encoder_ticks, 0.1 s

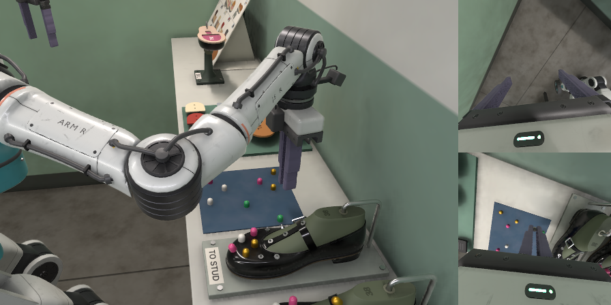R joints 45 71 -28 85 74 -107 36, 429 -533 70, 1 -1 -100, -53 -85 0, 10. L joints -43 123 35 78 116 -83 8, 484 471 139, 0 0 -100, 0 -100 0, 128. Torso joints 281. Camera -99 -832 522, 64 54 -55, 64 -76 0
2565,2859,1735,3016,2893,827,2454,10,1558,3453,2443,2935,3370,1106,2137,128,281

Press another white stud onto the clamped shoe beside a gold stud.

2502,2962,1779,3073,2980,840,2456,0,1559,3452,2443,2936,3370,1106,2138,128,281
